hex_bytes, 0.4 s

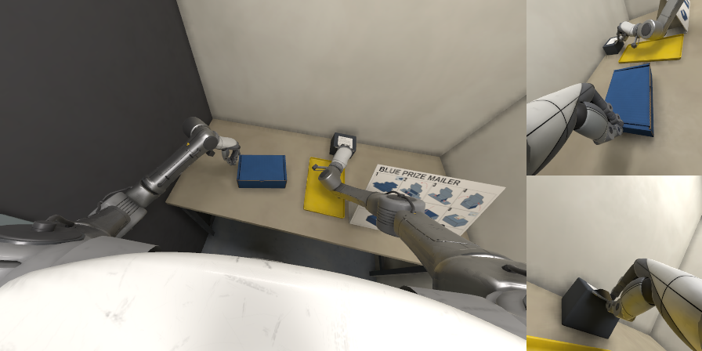R 420 720 596, 48 60 65, 35 -80 48, 0, tips 17 43 133, 19 58 136, 7 48 68, -11 46 60. L -140 651 474, -2 99 -14, -82 -10 -56, 0, tips 17 -43 134, 25 -53 135, 6 -54 135, -11 -55 131. Base. Head 8 58. Camera 1581, 0 85 52, 100 0 0

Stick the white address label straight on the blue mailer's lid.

7E28D86F5800800800FFF8077F47FA8008008008008008008008008007FB7FE802800800800FFF8008008008057EF808800800800800800800800800800800800
